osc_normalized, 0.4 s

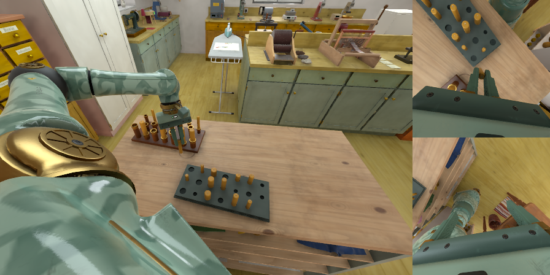R 329 -336 368, 0 1 -100, 0 -100 -1, 110. L 322 434 176, -11 -28 -95, -93 36 0, 12. Base. Camera 95 58 612, 50 51 -70, 71 -70 0

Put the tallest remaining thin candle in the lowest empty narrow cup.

[0.000, 0.000, 0.000, 0.000, 0.000, 0.000, -1.00, 0.073, 0.211, 0.040, 0.001, -0.006, 0.464, 1.00, 0.000, 0.000, 0.000]
